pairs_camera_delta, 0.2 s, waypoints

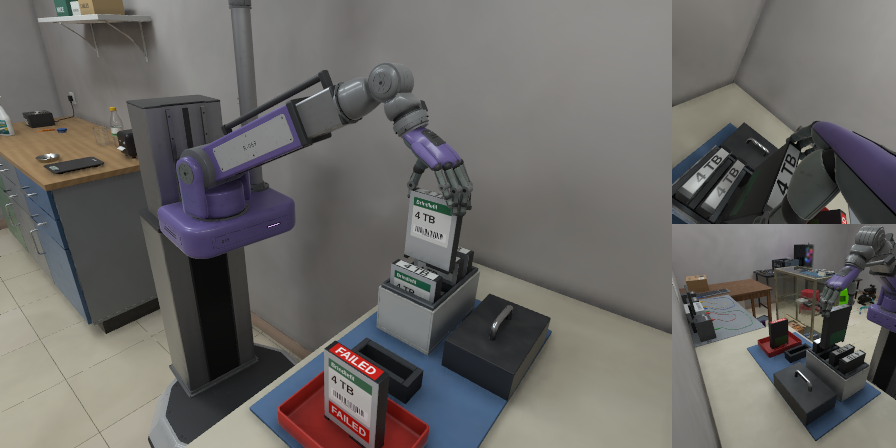R 191 -47 762, 0 90 43, 74 30 -61, 93, tips 15 -7 123, 21 106 117, 4 104 122, -13 99 119, -28 97 101. Camera 1431, 1 -91 -42

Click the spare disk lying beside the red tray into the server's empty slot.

position x=-1 y=+27 z=+12 rotation rx=+1.5 ry=+0.4 rz=-0.8 grip=-12 thumb thumb_x=+2 thumb_y=+49 thumb_z=-5 index index_x=-1 index_y=-19 index_z=+4 middle middle_x=+1 middle_y=-25 middle_z=+1 little little_x=+0 little_y=+0 little_z=+0
